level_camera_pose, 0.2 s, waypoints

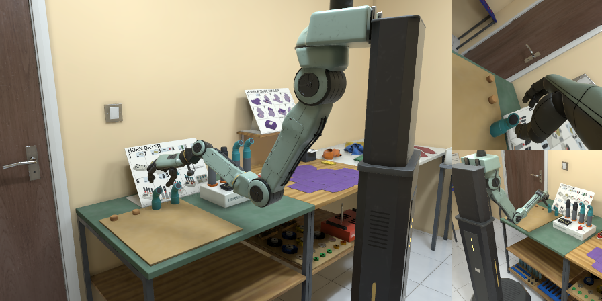R -295 434 1430, -35 84 41, -92 -38 1, 51, tips 19 21 148, 31 92 150, 8 92 150, -13 48 79. Base. Camera 584, 0 21 98, 100 2 0
R426608608465584541408462501051t500500500i500500500m500500500r500500500 B500500500

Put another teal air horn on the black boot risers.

R426610609465584542408461501051
